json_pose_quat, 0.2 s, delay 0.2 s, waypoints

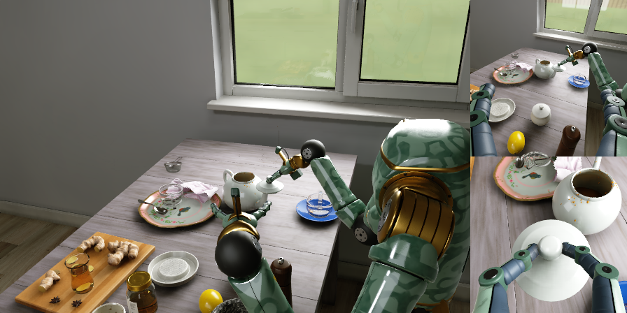R 418 -325 176, 74 -14 -65, -19 -98 0, 15, tips 0 -12 96, 0 14 96. L 333 158 375, 32 -94 -13, -95 -32 2, 83, tips 0 50 96, 0 -49 97. Camera 88 799 786, 33 -85 -41, -94 -35 -5
{"right": {"position": [0.418, -0.325, 0.176], "rotation": [0.038, 0.905, -0.088, 0.415], "gripper": 0.015, "thumb": [0.000, -0.012, 0.096], "index": [0.000, 0.014, 0.096]}, "left": {"position": [0.333, 0.158, 0.375], "rotation": [0.390, 0.614, -0.432, 0.533], "gripper": 0.083, "thumb": [0.000, 0.050, 0.096], "index": [0.000, -0.049, 0.097]}}

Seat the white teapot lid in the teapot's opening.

{"right": {"position": [0.450, -0.385, 0.199], "rotation": [0.101, 0.884, -0.213, 0.404], "gripper": 0.001, "thumb": [0.000, -0.001, 0.092], "index": [0.000, -0.003, 0.090]}, "left": {"position": [0.333, 0.159, 0.375]}}
